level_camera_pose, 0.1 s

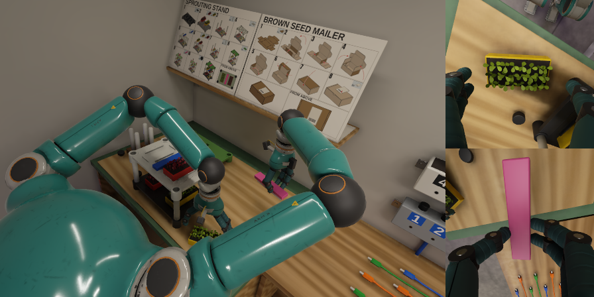R 214 575 640, 0 100 -1, 80 1 60, 23, tips 0 -20 145, 12 20 146, -12 20 147. L 4 687 551, -1 100 0, -95 -1 31, 125, tips 0 72 145, 12 -71 147, -12 -71 147. Base. Camera 768, 5 57 82, 100 -8 0
R553644410500600499580501560023t500500500i500500500m500500500 L501672388499600500405499531125t500500500i500500500m500500500 B500500500

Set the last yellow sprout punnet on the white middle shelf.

R553644410500600499580501560009t500515495i500488496m500488496 L502675388500600500405500531126t500501500
